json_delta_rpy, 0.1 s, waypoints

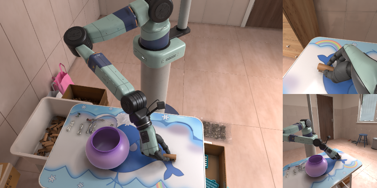R 332 478 32, -46 46 -76, 72 70 -1, 4, tips 15 33 124, 15 60 125, 7 45 63, -10 42 56, -22 42 51. Camera 649 739 802, -40 -54 -74, -81 59 1

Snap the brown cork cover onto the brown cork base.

{"arm": {"position": {"x": 0.3, "y": 0.6, "z": -4.9}, "rotation": {"roll": 0.0, "pitch": -0.2, "yaw": 0.0}, "grip": 0.00, "thumb": {"thumb_x": 0.9, "thumb_y": 9.3, "thumb_z": -3.1}, "index": {"index_x": 1.2, "index_y": -8.0, "index_z": -2.4}, "middle": {"middle_x": 0.0, "middle_y": 0.0, "middle_z": -0.1}, "ring": {"ring_x": -0.1, "ring_y": 0.2, "ring_z": -0.1}, "little": {"little_x": 0.8, "little_y": -1.1, "little_z": 1.2}}}
